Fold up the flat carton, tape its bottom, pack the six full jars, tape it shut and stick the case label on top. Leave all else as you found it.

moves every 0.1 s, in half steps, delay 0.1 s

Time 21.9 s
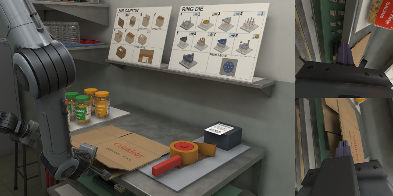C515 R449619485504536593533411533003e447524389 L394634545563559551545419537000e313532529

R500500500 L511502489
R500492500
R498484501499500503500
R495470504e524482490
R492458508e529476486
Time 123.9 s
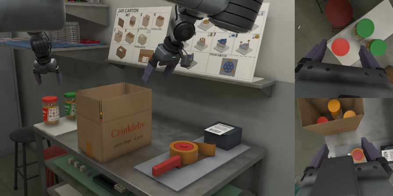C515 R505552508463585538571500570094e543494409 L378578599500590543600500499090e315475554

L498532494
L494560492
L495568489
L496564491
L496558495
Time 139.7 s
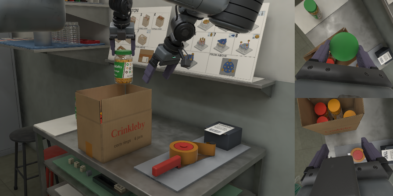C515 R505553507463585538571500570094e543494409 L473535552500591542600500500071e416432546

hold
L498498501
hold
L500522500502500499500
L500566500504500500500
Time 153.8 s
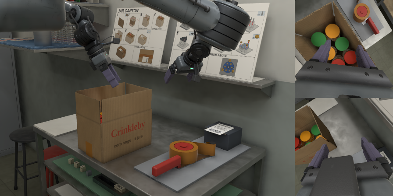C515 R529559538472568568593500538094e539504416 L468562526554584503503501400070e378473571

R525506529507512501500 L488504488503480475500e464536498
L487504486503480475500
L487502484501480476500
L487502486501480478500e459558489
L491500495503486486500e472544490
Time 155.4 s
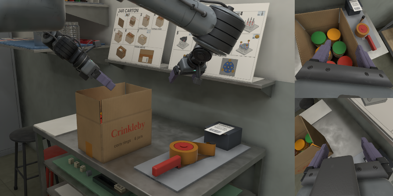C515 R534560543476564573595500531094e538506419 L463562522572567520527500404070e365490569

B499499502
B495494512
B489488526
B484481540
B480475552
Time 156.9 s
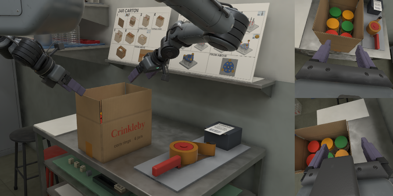C515 R488560550446564554570500571094e548506442 L435562499555567551568500427070e325490497

hold
hold
hold
R505520502 L507528501
R507540501500498500500 L514554507
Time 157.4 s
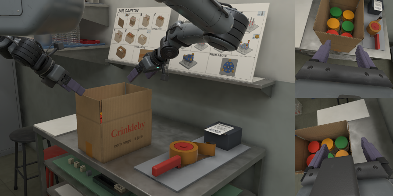C515 R489562551446564554571500571094e547507442 L436565500555567551568500427070e327492497

R500552494 L519554514
R488554488 L521542519
R484550483 L521530519
R485536485 L518520516
R486516487 L515510515
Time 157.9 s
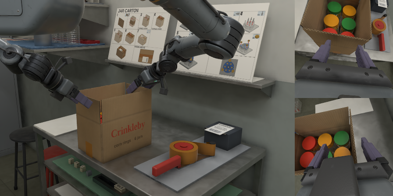C515 R486575547445564554570500571094e545512440 L441576504555567551568500427070e334498499

R485500485 L514502513
R486492482 L517500515
R483490481 L520502517
R481494480497500497500 L523504523
R475500478493500494500 L526506526
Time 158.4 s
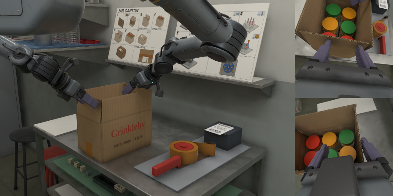C515 R483574543446565554570500571094e546513437 L446576508555567550568500426070e337498500

R474508474490498491500 L528512525
R473516472486498487500 L527518523
R474522474482500484500 L525522522e531506507
R477524477480498483500 L521526519
R483522479480498483500 L518528516
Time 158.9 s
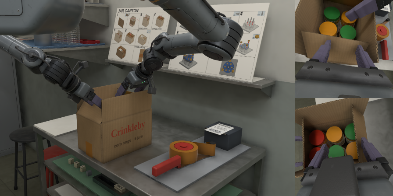C515 R476578537456578544570500571094e543512442 L453581515555567550568500426070e345501501

R487520484482500484500 L514530513
R487522484481498482500 L511532511
R487522486479498481500 L508532510
R487524486476500480500 L505528507
R487528484477500481500 L502520504
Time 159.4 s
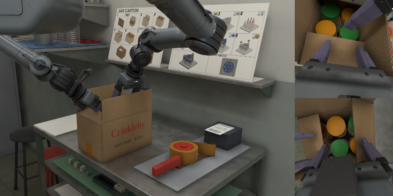C515 R473583534472591529570499571094e534510454 L456589518555567550568500426070e350504501

R491518489486500488500 L500512500
R495508493494500496500
hold
hold
R494518490490498491500
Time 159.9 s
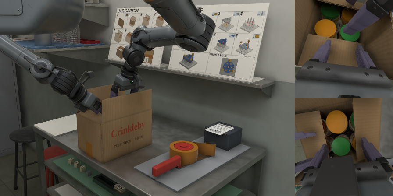C515 R472585533477594524570499571094e531509457 L456590518555566551568500427070e350505501

R489532485482498484500
R486536487481500486500
R489534489484500487500
R494534492489500489500
R498528494492500492500 L493498494
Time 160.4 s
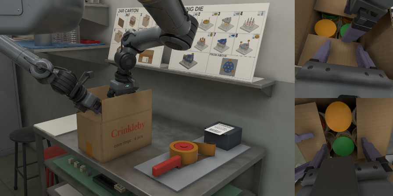C515 R470593531490599511570499572094e518508465 L456590518555567551568500427070e350505501

R498520496 L475466482
L454436474498504501460
L451426486499512503460
R498506496498500501500 L457428507499520503460
L464430528497530503500
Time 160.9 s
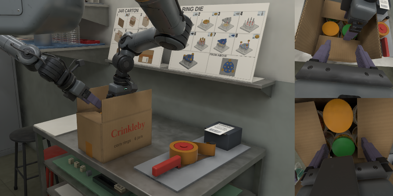C515 R470594531492599509570499572094e516509466 L447577515557567547563500423069e339497501

L468434542497536503460e447420498
L470440547498536505460
L473450550498536505466
L482470555497538503500
L491492560498538505500
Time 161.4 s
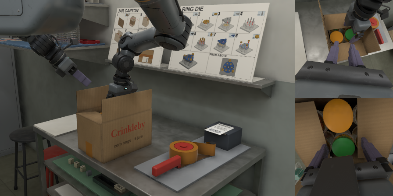C515 R470595531492599509570499572094e516509466 L439560528567570525534501406028e326478500

L499504564500536504500
L501510565499536503500
L499512564499536503500
L499512565499536503500
L500518561500534504500
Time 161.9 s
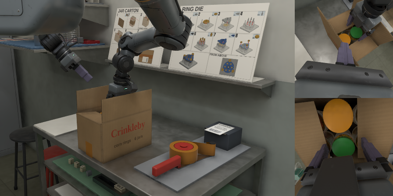C515 R470595531492599509570499572094e516509466 L439563548568573497496500400000e339475506

L504524550500530504500
L512548523499520503500
L522566495500510500500
L525550477500504500500
L528518473
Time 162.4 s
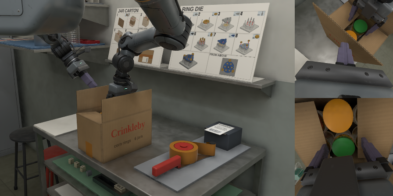C515 R470595531492599509570499572094e516509466 L442574553565574485479500402000e354480509

L528504473
L529506471
L531512470
L533516469
L533522469
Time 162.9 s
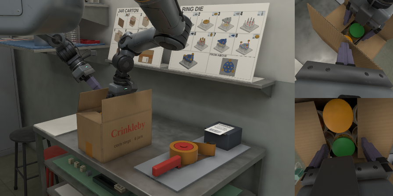C515 R470595531492599509570499572094e516509466 L450576546565574486479500402000e356482509

L531528472
L527530476
L523530482
L517532484
L514534487
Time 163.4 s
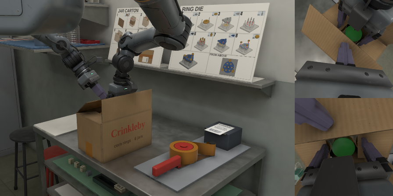C515 R470595531492599509570499572094e516509466 L456583540565574485478500402000e361487508

L513534490
L510532492
L507528495
L505526496
L503518497
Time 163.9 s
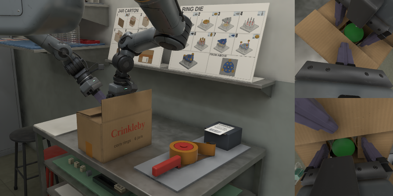C515 R470595531492599509570499572094e516509466 L458589538565574485479500402000e364492507

hold
hold
R500468494510502513460e548496480
R501432491521504524460
R509418490522500526460
R511418491522494526500
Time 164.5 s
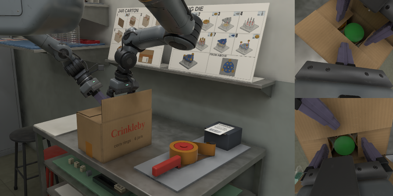C515 R470585530482596519571500571094e530508458 L458589538566574486479500402000e364492507

R520420490521488524460
R527426487519484525470
R531434481518484523500
R533448471514486518500
R540476451509490511500
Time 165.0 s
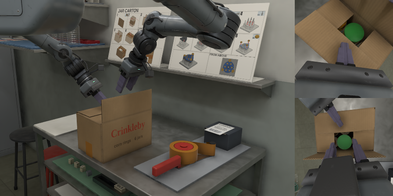C515 R475566527460586532563500578047e546505445 L458589538566574486479500402000e364492507

R546502433505494507500
R550520418
R546528424
R519540464
R488548507e489518509
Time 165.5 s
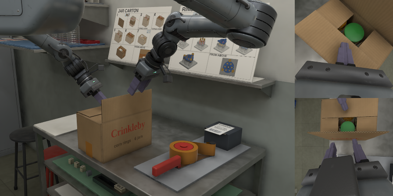C515 R488567508454582534559500581047e559503422 L458589538566574486479500402000e364492507

R475540523
R481526521
R483512520
R479502522
R476500525
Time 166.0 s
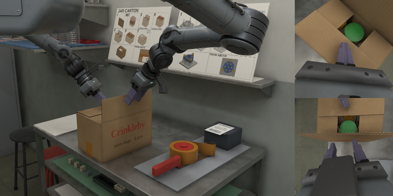C515 R482575513453582533558500581047e555507428 L458589538566574486479500402000e364492507

R474504526
R472510527
R470514528
R473518529
R475524528
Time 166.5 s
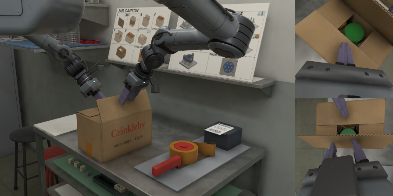C515 R475578521454582533559500581047e548511437 L458589538566574486479500402000e364492507

R479528526
R485530526
R494528526
R501528528
R507530527
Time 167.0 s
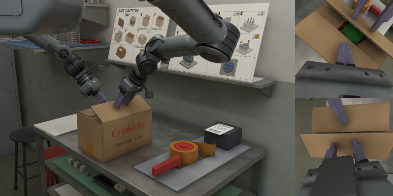C515 R471584527454582533558500581046e541515442 L458589539566574486479501402000e364492507

R511528526
R513524521
R510520513 L496512491499500503540
R506518504 L496506491499500503540
R504514500 L495500489496502502540
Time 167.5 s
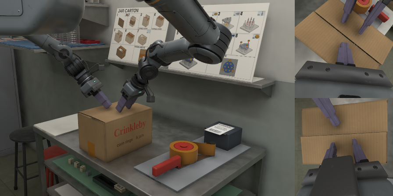C515 R473589533453582533558500581047e539515445 L458589539566574487479501402000e364492507

L496498484498502501540
L495502478499500503540
L492504466499500503540
L490504456498500501540
L491504452e476492499
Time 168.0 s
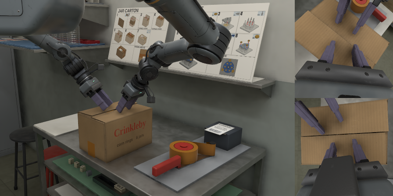C515 R473589533453582533558500581047e539515445 L457588534565574486479501402062e360491507

L491504454
L492502464
L493506473
L495512483
R507508495499500498510 L498518490
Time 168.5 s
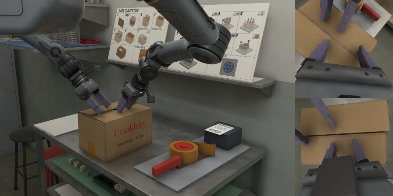C515 R473589533453582533558500581047e538515445 L456588526566574487479501402081e356489507

R524486479498498496500 L498516494
R541464459500492494500 L498512494
R549466451498484490500
R547488448496476486500
R547504448496472484500
